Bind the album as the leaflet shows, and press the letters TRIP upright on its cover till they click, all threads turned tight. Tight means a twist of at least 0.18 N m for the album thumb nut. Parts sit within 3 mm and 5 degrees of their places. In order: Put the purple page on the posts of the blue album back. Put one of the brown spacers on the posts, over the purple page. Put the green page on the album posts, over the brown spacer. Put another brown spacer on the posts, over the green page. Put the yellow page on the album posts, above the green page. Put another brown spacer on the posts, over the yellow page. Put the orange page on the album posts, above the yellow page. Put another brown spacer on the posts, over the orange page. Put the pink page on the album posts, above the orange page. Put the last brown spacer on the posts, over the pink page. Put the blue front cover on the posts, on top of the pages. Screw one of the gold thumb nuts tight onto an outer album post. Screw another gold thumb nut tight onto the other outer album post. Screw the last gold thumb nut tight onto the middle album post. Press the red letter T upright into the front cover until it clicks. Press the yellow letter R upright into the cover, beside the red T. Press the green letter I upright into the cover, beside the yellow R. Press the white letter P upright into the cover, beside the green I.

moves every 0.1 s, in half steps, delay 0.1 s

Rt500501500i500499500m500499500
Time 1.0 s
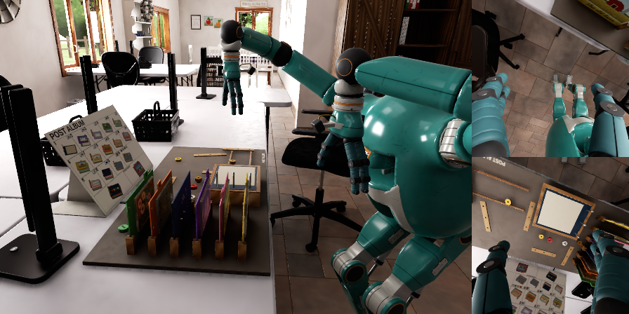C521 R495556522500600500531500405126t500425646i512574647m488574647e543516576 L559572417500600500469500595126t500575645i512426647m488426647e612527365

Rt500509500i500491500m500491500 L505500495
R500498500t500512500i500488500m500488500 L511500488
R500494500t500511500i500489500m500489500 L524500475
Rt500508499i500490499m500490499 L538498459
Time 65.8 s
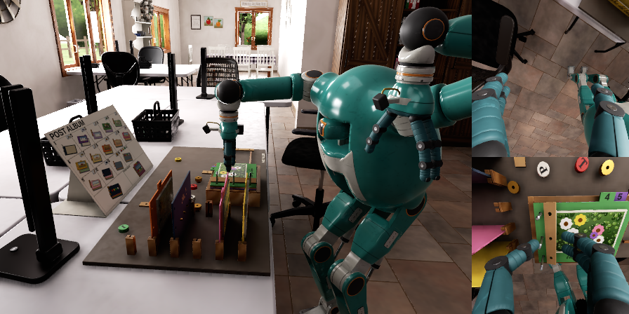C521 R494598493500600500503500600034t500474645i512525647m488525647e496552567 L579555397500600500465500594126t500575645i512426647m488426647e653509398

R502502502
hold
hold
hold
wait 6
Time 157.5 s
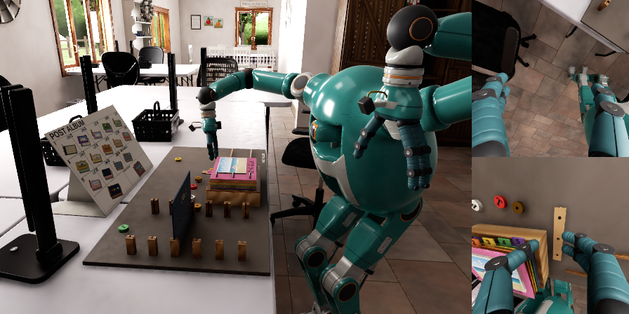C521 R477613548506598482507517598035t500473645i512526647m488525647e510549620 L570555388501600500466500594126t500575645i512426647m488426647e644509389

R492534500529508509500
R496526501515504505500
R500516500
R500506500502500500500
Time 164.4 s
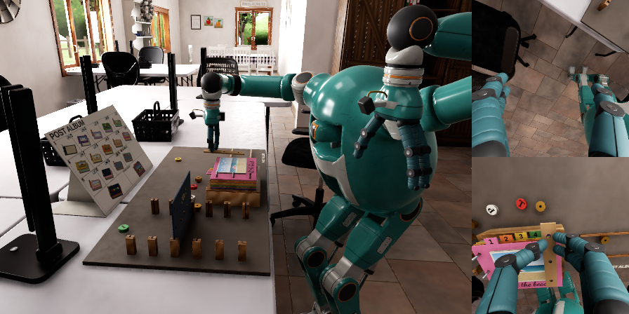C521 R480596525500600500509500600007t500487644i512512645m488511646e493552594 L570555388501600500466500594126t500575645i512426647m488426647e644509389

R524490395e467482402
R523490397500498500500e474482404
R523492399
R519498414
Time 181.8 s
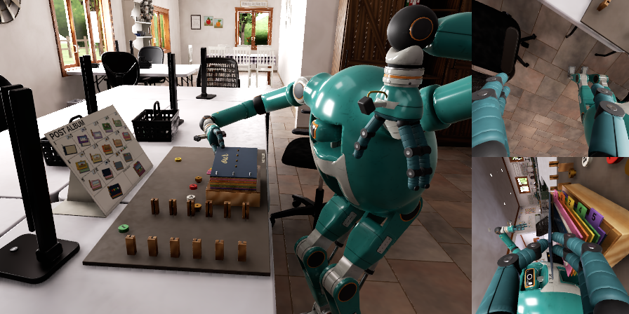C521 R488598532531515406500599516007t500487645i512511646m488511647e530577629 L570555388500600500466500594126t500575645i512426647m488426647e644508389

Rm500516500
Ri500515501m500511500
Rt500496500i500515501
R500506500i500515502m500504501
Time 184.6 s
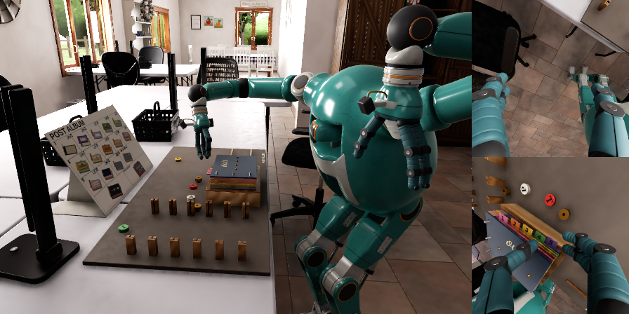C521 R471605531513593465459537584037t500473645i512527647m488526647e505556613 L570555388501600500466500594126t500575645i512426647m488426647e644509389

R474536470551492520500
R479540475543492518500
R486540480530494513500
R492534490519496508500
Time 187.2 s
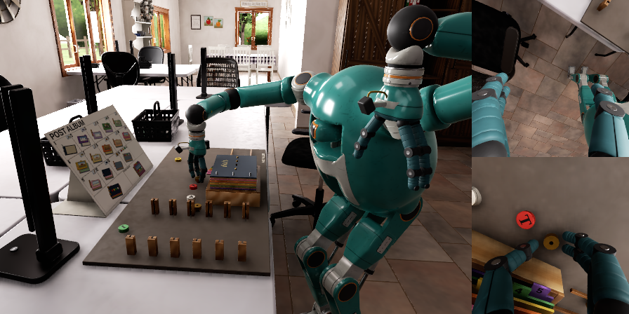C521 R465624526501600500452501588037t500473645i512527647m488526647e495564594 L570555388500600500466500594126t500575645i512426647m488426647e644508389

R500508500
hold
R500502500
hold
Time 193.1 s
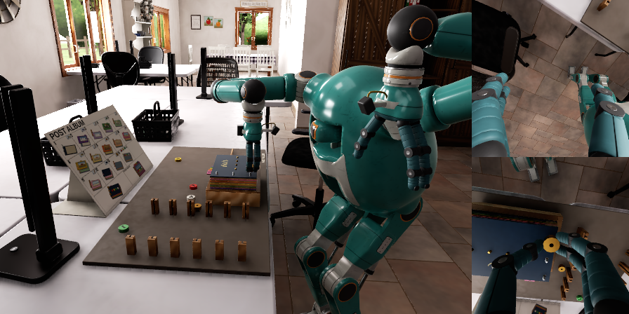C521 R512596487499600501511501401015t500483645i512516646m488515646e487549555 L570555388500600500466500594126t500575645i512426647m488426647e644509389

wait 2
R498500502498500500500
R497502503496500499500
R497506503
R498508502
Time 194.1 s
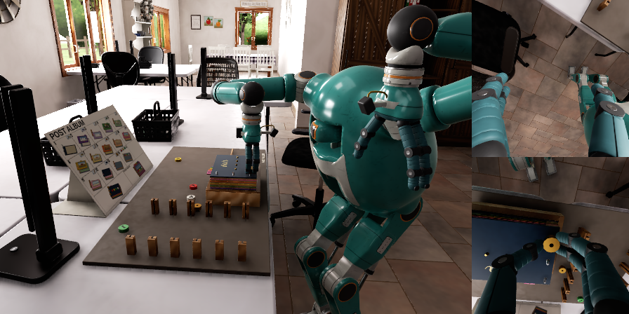C521 R511599487499600499511499401015t500483645i512516646m488515646e487551557 L570555388500600500466500594126t500575645i512426647m488426647e644509389

R500510500
R500510500
R500508502
R500500500
hold
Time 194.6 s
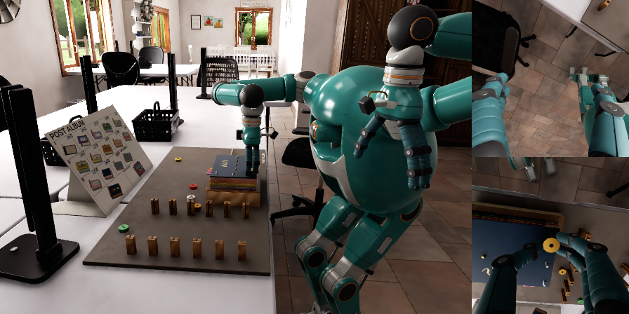C521 R511600487499600499511499401015t500483645i512516646m488514646e487551557 L570555388500600500466500594126t500575645i512426647m488426647e644509389

hold
hold
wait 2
R500500502500524500500t500518493i500484494m500486495
R500500502500552500500t500516494i500486495m500488495
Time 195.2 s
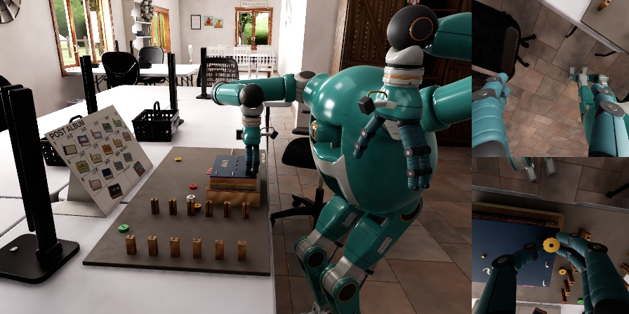C521 R511600487499600499505499400015t500483645i512516646m488515646e487551557 L570555388500600500466500594126t500575645i512426647m488426647e644509389

R502500502500580500500t500514495i500487495m500489496
R502500500500602500500t500513495i500488495m500490496
R502502500500612500500t500512496i500489496m500491497
R502502500500614498500t500511496
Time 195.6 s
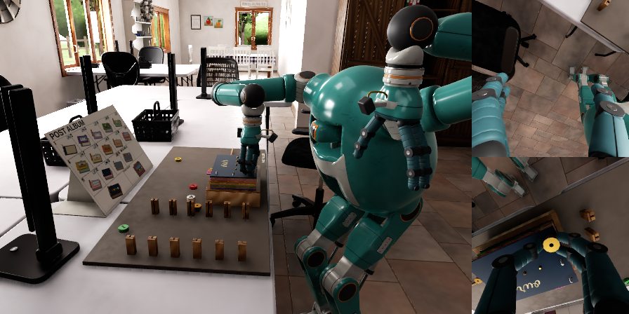C521 R512600487498600499440498420016t500483645i512517646m488515646e487552557 L570555388500600500466500594126t500575645i512426647m488426647e644509389

R502500498502616498500m500492497
R502502498502616498500i500490496
R502502498500616500500t500510496
R500502498500616500500m500492497
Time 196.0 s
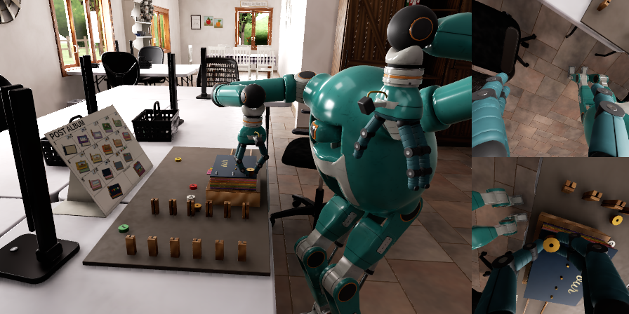C521 R512600487499600500400499493016t500483645i512517646m488515646e487553556 L570555388500600500466500594126t500575645i512426647m488426647e644509389

R500502498500616500500i500490497
R500500498500614500500
R498500498500614498500
R498502498500614498500
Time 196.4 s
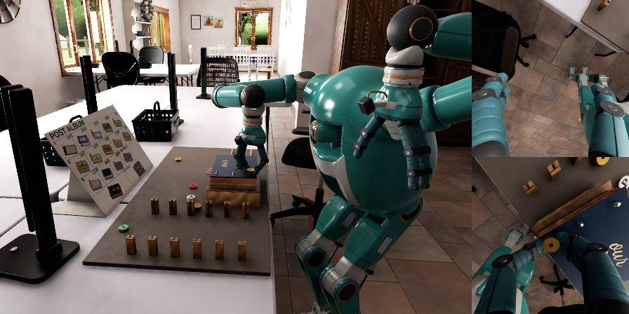C521 R512600487500600501429499571016t500482645i512517646m488515646e488554555 L570555388500600500466500594126t500575645i512426647m488426647e644509389

R498502498502616500500e498476502
R498502498502616500500
R498502500500616500500e499484506
R496502499500616498500
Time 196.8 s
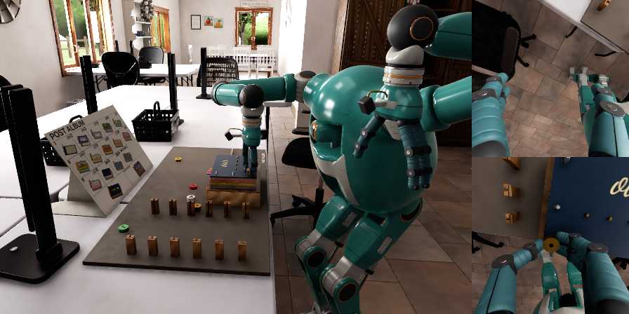C521 R512600486501600501507499600016t500482645i512517646m488515646e487551556 L570555388500600500466500594126t500575645i512426647m488426647e644509389

R496502499500614498500
R496502499500616500500
R498502502500616500500
R498502502500614500500
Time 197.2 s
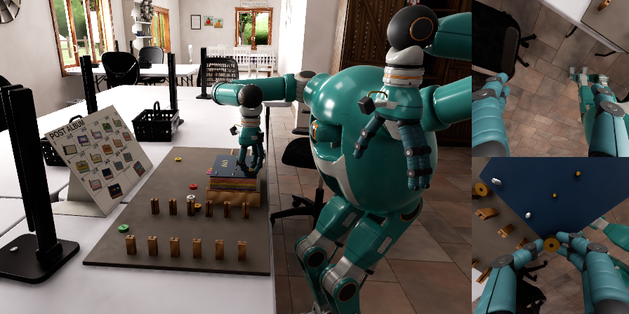C521 R511600486501600499580499560016t500483645i512517646m488515646e487551557 L570555388500600500466500594126t500575645i512426647m488426647e644509389

R498502502502614498500
R498502502502614498500
R497502503500616500500
R499502504500616500500
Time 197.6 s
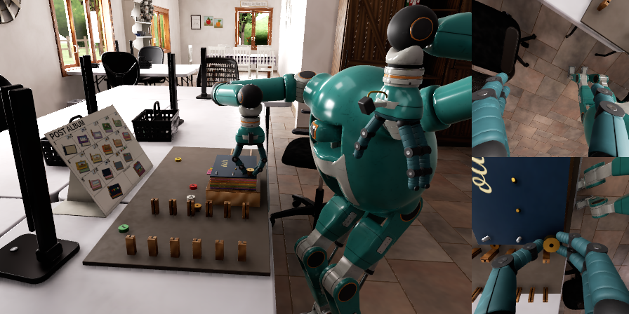C521 R511600487501600498598499480016t500483645i512517646m488515646e487552557 L570555388500600500466500594126t500575645i512426647m488426647e644509389

R499502504500616498500e499498504
R500502502502608498500
R500502502502568500500
hold
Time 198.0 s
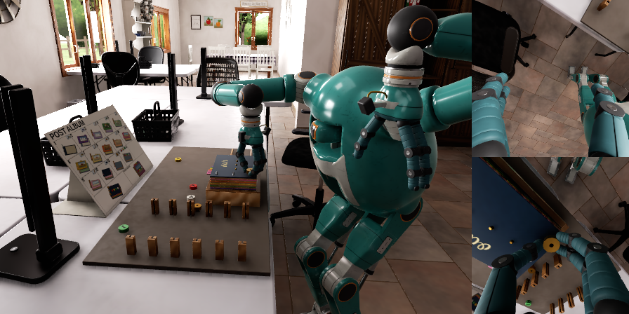C521 R511600487500600498561499421016t500483645i512517646m488515646e487552557 L570555388500600500466500594126t500575645i512426647m488426647e644509389

R500502502500504500500
hold
hold
R500502502500498500500t500507498i500493498m500494498
R500502502500490500500t500502499i500497499m500498499
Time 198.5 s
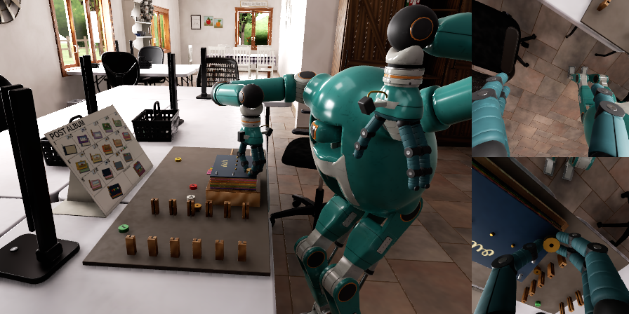C521 R511600487500600498559499419016t500483645i512517646m488515646e487552558 L570555388500600500466500594126t500575645i512426647m488426647e644509389

R500502500500466500500t500499500i500501500m500501500
R498502500500438500500t500498500i500502500m500502500
R498502500500410500500t500497500i500503500m500504500
R500500500500392502500t500497500
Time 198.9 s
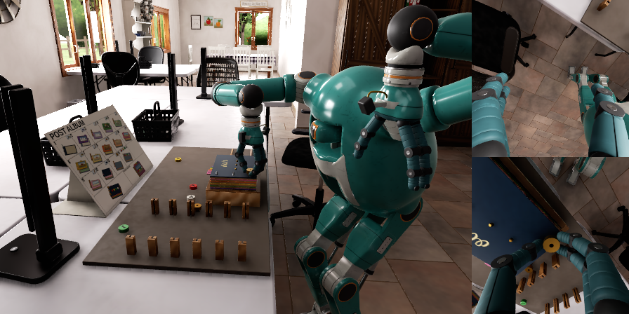C521 R511600487500600498582499443020t500481645i512519647m488517647e487552558 L570555388500600500466500594126t500575645i512426647m488426647e644509389

R500498498500386502500t500498500
R500498498500384502500m500501500
R500500498500384500500i500501500m500502500
R502500498500384500500t500499500
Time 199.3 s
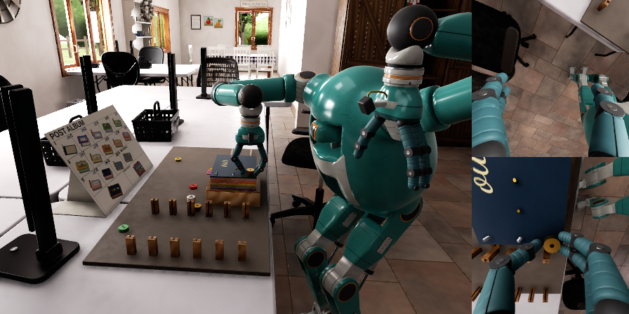C521 R511600487501600499597500523024t500479645i512521647m488520647e487552557 L570555388500600500466500594126t500575645i512426647m488426647e644509389

R502500498500384502500
R502500498498384502500e500490498
R500500498498384502500
R500498500498384502500
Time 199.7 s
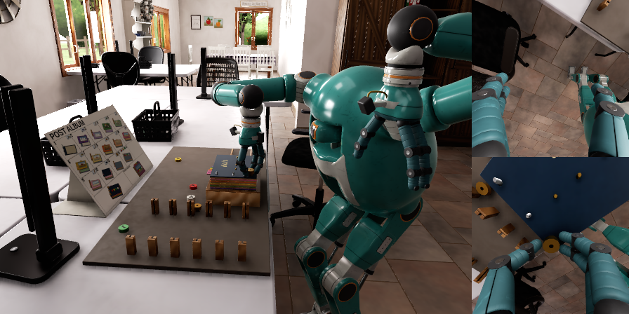C521 R511600486500600500546500589026t500478645i512521647m488521647e487550556 L570555388500600500466500594126t500575645i512426647m488426647e644509389

R502500500500384502500
R502500500500384502500
R502500500498384500500
R502500500498384500500
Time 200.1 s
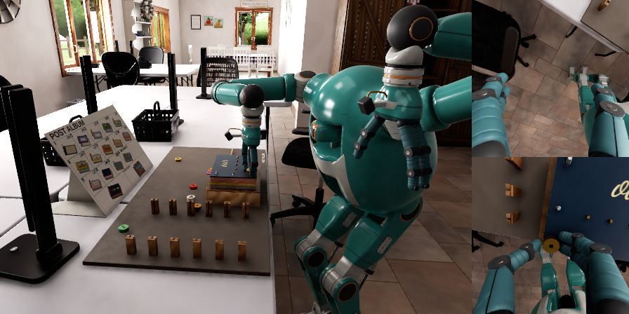C521 R512600486500600500462500593026t500478645i512521647m488521647e487550556 L570555388501600500466500594126t500575645i512426647m488426647e644509389

R500500500500384500500
R500500500500384502500
R502500502500384502500
R502500502498384500500
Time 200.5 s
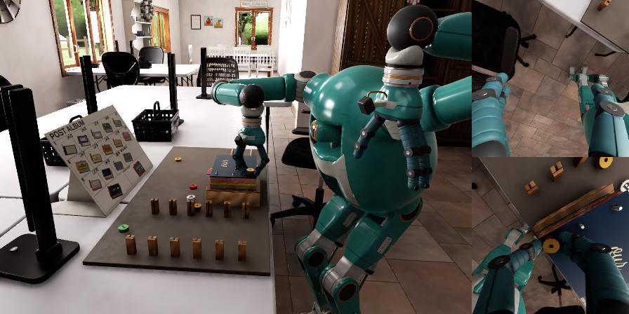C521 R512600486500600500405500532026t500478645i512521647m488521647e487550556 L570555388500600500466500594126t500575645i512426647m488426647e644509389

R500500502500384500500
R498500502500386500500
R500500502500386500500e500492502
R500500502498384500500
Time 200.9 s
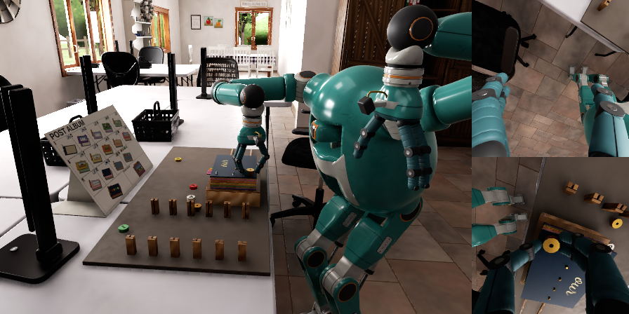C521 R512600487500600500414500449026t500478645i512521647m488521647e487550557 L570555388500600500466500594126t500575645i512426647m488426647e644509389

R500500502498384500500
R498500502500384502500
R498500500500384502500
R498500500500392500500
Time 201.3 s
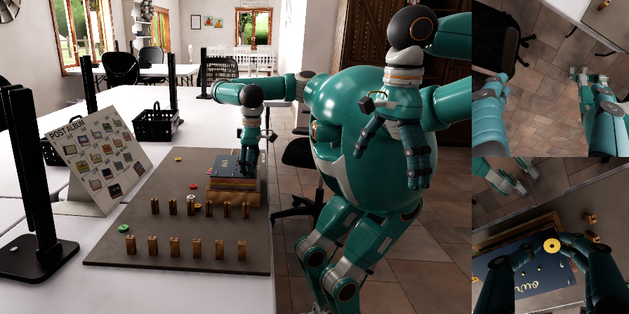C521 R511600487500600500482500402026t500478645i512521647m488521647e487549557 L570555388500600500466500594126t500575645i512426647m488426647e644509389

R500500500500432500500
hold
R500500500500496500500
hold
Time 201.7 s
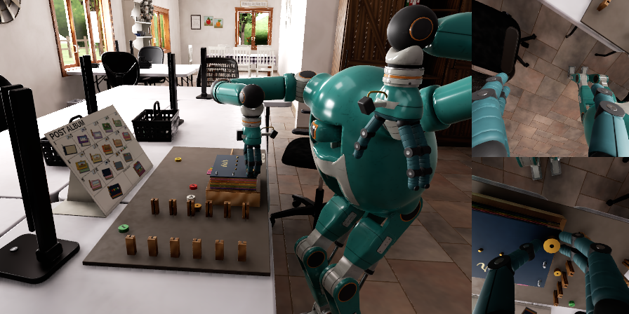C521 R511600487500600500523500403026t500478645i512521647m488521647e487549557 L570555388500600500466500594126t500575645i512426647m488426647e644509389

hold
Rt500503500i500495500m500496500
Rt500504500m500495500
Ri500495500
Rt500504500i500494500m500495500
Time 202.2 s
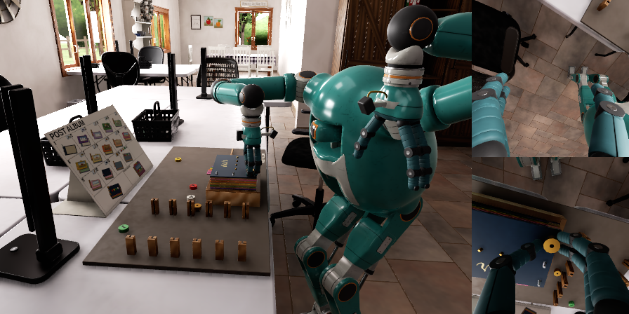C521 R511600487500600500523500403020t500481645i512518647m488518647e487549557 L570555388500600500466500594126t500575645i512426647m488426647e644509389

Rt500504501i500494500m500500499
Rt500501500i500499499m500499499
Rt500504498i500496498m500496498
Rt500507496i500493497m500492498
R500500500500504500500i500494497m500493498
R500500500500526500500t500506498i500493498
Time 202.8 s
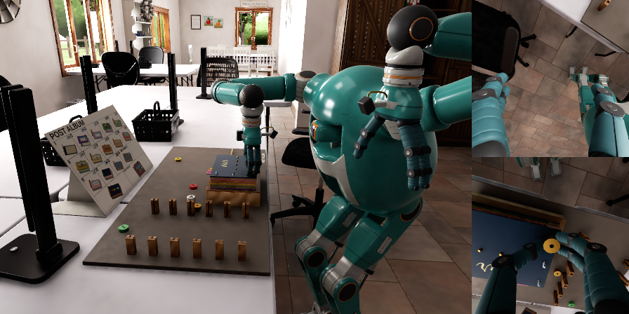C521 R511600487500600500522500402016t500483645i512516647m488517646e487550557 L570555388500600500466500594126t500575645i512426647m488426647e644509389

R500498500500554500500
R500498500500584500500t500507498
R502500500500606500500
R502500500500616500500e500494500
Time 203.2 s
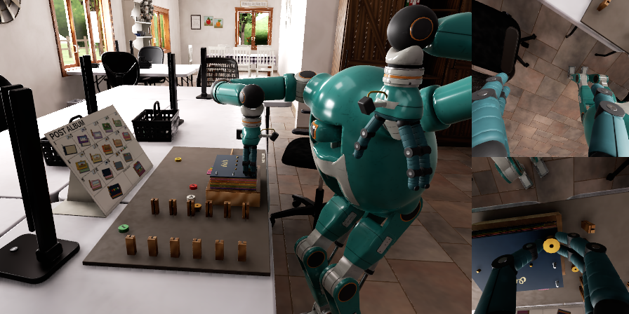C521 R512600487500600500465500406016t500483645i512515647m488516646e487550557 L570555388500600500466500594126t500575645i512426647m488426647e644509389

R500500500500618498500
R500500500500616498500t500508497i500493497m500493498
R500500500502618498500t500509497i500492497
R500500500502616500500t500510496m500492498
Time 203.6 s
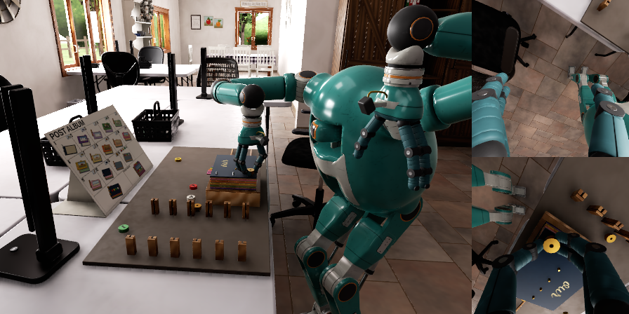C521 R512600487500600500406500466015t500483645i512515647m488516646e487550557 L570555388500600500466500594126t500575645i512426647m488426647e644509389

R500500500500616500500m500493498
R500500500500618500500
R500500500500618498500
R500500500500616498500
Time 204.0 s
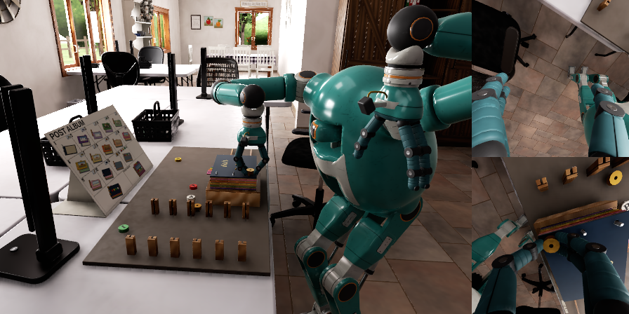C521 R512600487500600499413500550015t500483645i512515647m488516646e487551557 L570555388500600500466500594126t500575645i512426647m488426647e644509389

R500500500502616498500
R500500500502618500500e498494498
R500500500502618500500
R498500500500616500500
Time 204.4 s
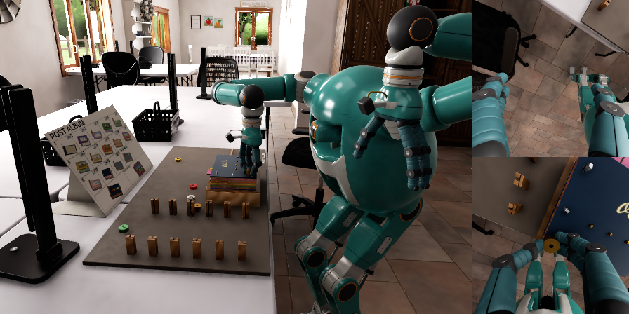C521 R512600486500600500482500598015t500483645i512515646m488515646e487550556 L570556388501600500466500594126t500575645i512426647m488426647e644509389

R498500500500618498500
R498500500500618498500
R500500500500616500500
R500500502500616500500
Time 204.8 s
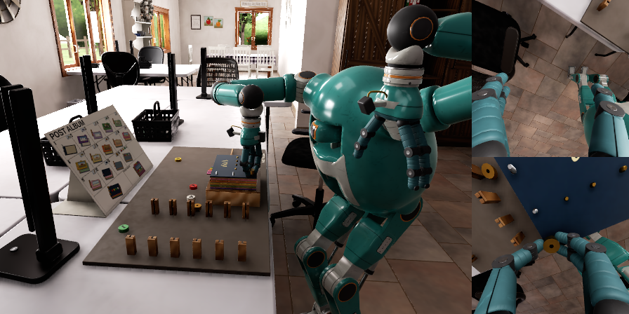C521 R511600486500600500563500578015t500483645i512515646m488516646e487551556 L570555388500600500466500594126t500575645i512426647m488426647e644509389

R500500502500618500500
R500500502502618498500
R500500502502618498500
R500500502500616498500
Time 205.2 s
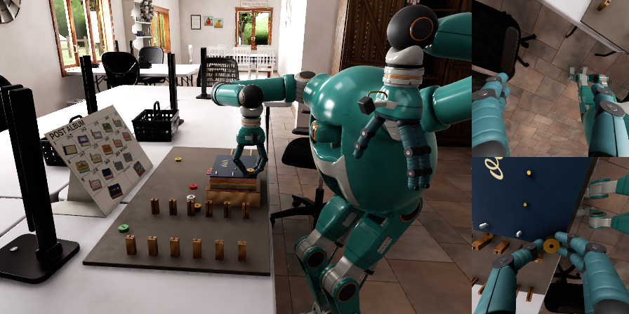C521 R511600487500600500600500502015t500483645i512515646m488516646e487552557 L570555388500600500466500594126t500575645i512426647m488426647e644509389

R500500500500616500500
R500500500502618500500e500496500
R500500500502610500500
R500500500500568500500
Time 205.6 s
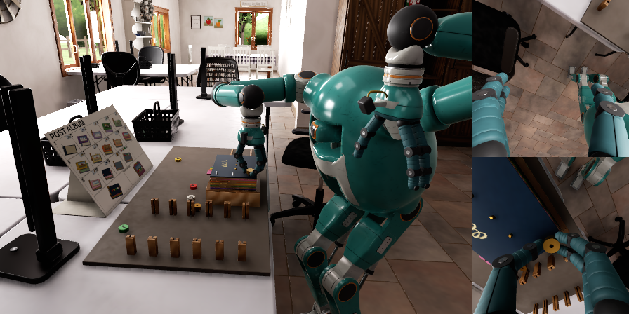C521 R511600487500600500568500426015t500483645i512515646m488516646e487552557 L570555388500600500466500594126t500575645i512426647m488426647e644509389

R500500500500526500500
hold
hold
R500500500500498500500t500507497i500494498m500495498
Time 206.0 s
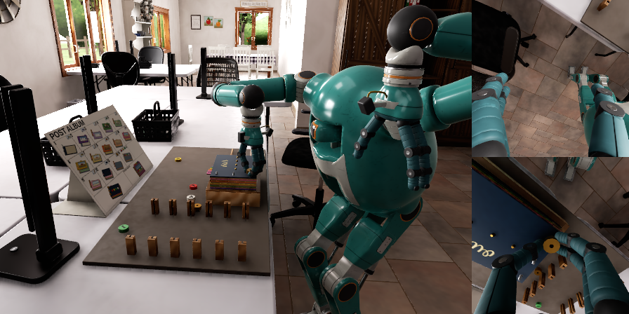C521 R511600487500600500559500419015t500483645i512515646m488516646e487552557 L570555388501600500466500594126t500575645i512426647m488426647e644509389

R500500500500490500500t500502499i500498499m500498499
R500500500498466500500t500499500i500501500m500501500
R500500500498438500500t500498500i500502500m500502500
R500500500500410500500t500497500i500503500m500504500
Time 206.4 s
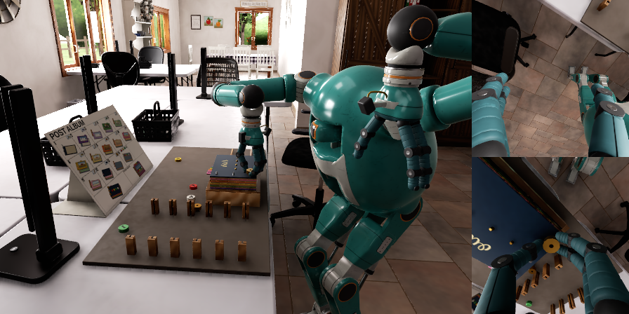C521 R511600487500600499577500436018t500481645i512517647m488517646e487552557 L570555388500600500466500594126t500575645i512426647m488426647e644509389

R500500500500392500500t500497500i500503500
R500500500500386500500m500503500
R500500498500384502500
R500500498500384502500i500502500
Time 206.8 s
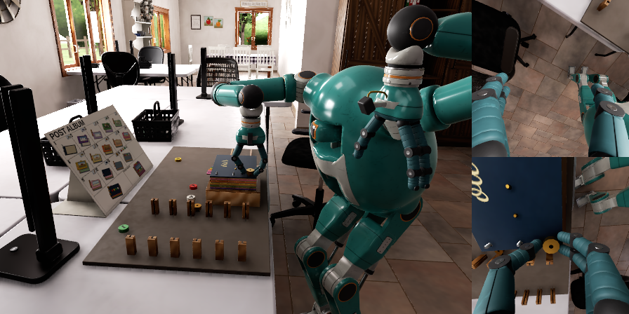C521 R511600487500600500599500513024t500478645i512519647m488521646e487552557 L570555388500600500466500594126t500575645i512426647m488426647e644509389

R500500498500386500500i500502500
R500500500498384500500t500499500
R500500500498384500500e500492502
R500500500500384502500
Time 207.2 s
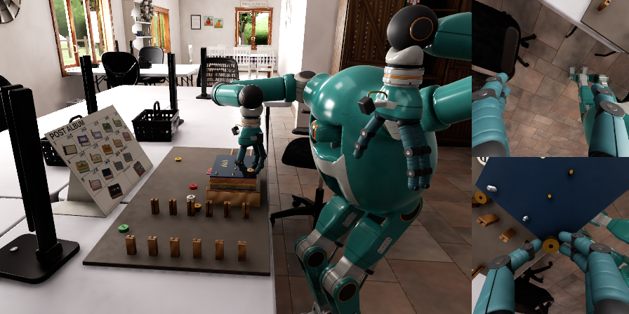C521 R511600487500600500555500584026t500478645i512521647m488521646e487551557 L570555388500600500466500594126t500575645i512426647m488426647e644509389

R502500498500384502500
R502500498498384500500
R502500500498384500500
R500500502500384502500
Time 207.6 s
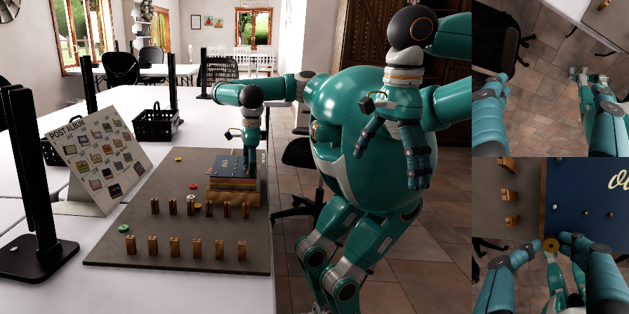C521 R512600486500600500473500596026t500478645i512521647m488521646e487551556 L570555388500600500466500594126t500575645i512426647m488426647e644509389

R502500500500384502500
R502500500500384500500
R502500500498386500500
R500500502498384500500
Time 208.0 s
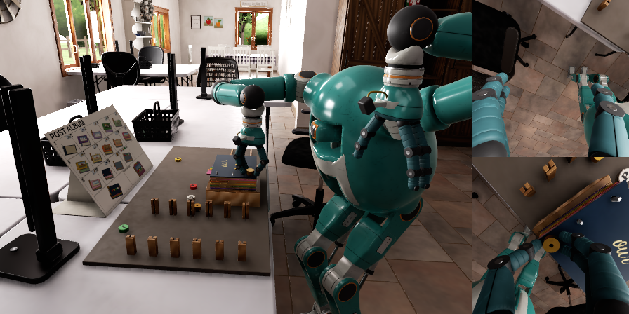C521 R512600487500600500409500543026t500478645i512521647m488521646e487551556 L570555388500600500466500594126t500575645i512426647m488426647e644509389

R500500502500384500500
R500500502500386502500e500492502
R500500502498384502500
R500500502498384500500
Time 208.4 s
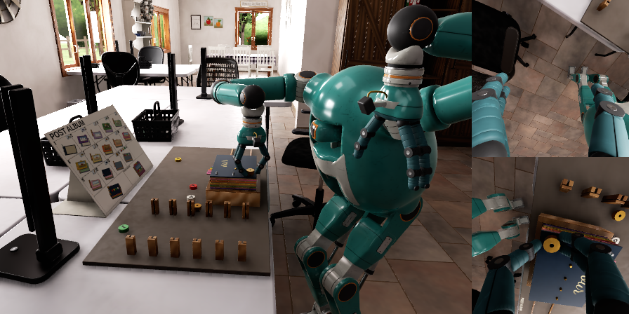C521 R512600487500600499409499459026t500478645i512521647m488521646e487550557 L570555388500600500466500594126t500575645i512426647m488426647e644509389

R500500502500384500500
R498498500500384502500
R498498500500384502500
R498500500500384500500
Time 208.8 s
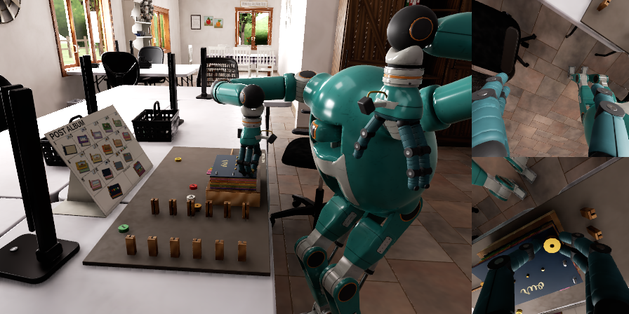C521 R512600487500600500471499404026t500478645i512521647m488521646e487550557 L570555388500600500466500594126t500575645i512426647m488426647e644509389

R498500502500392500500
R500500500500432500500
R500500500500474500500
hold
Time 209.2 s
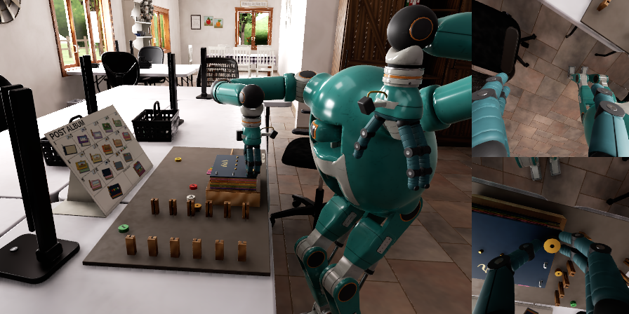C521 R511600487500600500523500403026t500478645i512521647m488521646e487550557 L570555388500600500466500594126t500575645i512426647m488426647e644509389

hold
Rt500503500i500495500m500496500
Rt500504500
Ri500495500m500495500
Rt500504501i500494500m500501500
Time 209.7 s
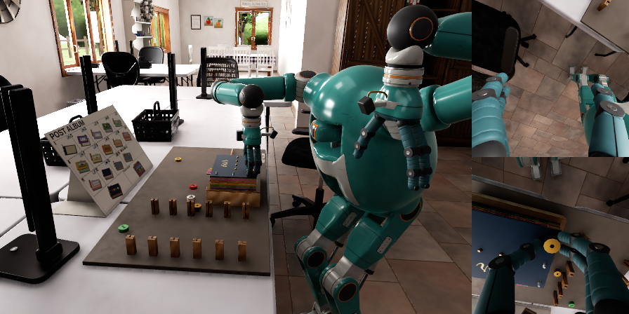C521 R511600487500600500523500403021t500480645i512518647m488519647e487550557 L570555388500600500466500594126t500575645i512426647m488426647e644509389

Rt500504501i500497500m500501500
Rt500499500i500499499m500499499
Rt500503498i500496498m500495499
Rt500507497i500492497m500492498
R500500500500504500500t500506498i500493498m500494499
